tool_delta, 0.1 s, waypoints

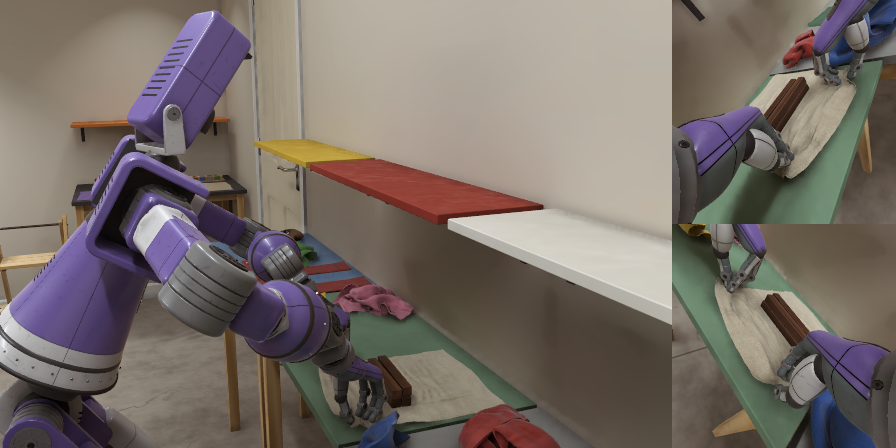R 23 591 1074, -1 100 0, 72 1 70, 13, tips 16 36 122, 21 63 124, 4 65 124, -13 62 121. L -23 571 1271, 0 100 0, -96 0 28, 0, tips 13 -46 124, 22 -49 125, 4 -48 125, -12 -47 122. Base. Camera 605, 0 22 98, 100 2 0

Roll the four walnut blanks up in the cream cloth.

R500500500500500499496t500502500i500497500m500498500r500498500 L500500501500500499500t505471485i497519490m501509495r500500500 B500500500
